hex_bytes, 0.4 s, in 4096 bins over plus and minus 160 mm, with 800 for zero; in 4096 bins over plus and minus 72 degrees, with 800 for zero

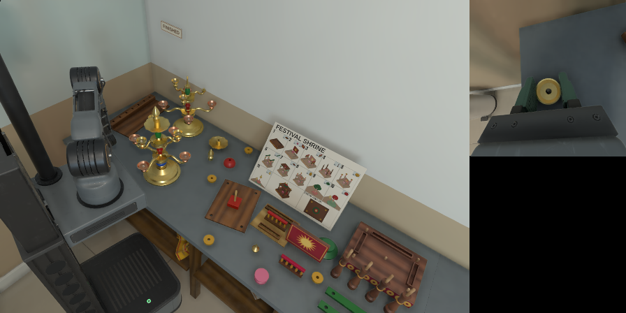R -608 1089 1117, -63 62 48, 61 0 79, 39. Base. Camera 1879, 7 70 71, 100 -9 0

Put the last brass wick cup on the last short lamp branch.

8E484A7097E77F780D9F4800800800
